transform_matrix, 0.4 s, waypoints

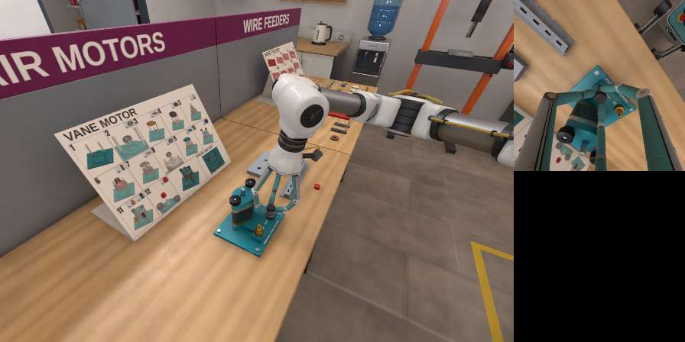R 571 -207 911, 15 2 -99, -22 97 -1, 23, tips 0 -16 199, 19 -2 198, -13 12 198. Base. Camera 442 227 1377, 29 -74 -61, -92 -39 4
matrix: -0.964 -0.222 0.149 0.571 -0.221 0.975 0.024 -0.207 -0.151 -0.010 -0.988 0.911; gripper: 0.023; thumb: 0.000 -0.016 0.199; index: 0.019 -0.002 0.198; middle: -0.013 0.012 0.198
base: 0.000 0.000 0.000

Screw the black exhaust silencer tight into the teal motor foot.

matrix: -0.548 -0.834 0.068 0.571 -0.835 0.550 0.012 -0.205 -0.048 -0.050 -0.998 0.911; gripper: 0.024; thumb: 0.000 -0.018 0.199; index: 0.017 0.010 0.200; middle: -0.015 0.008 0.200
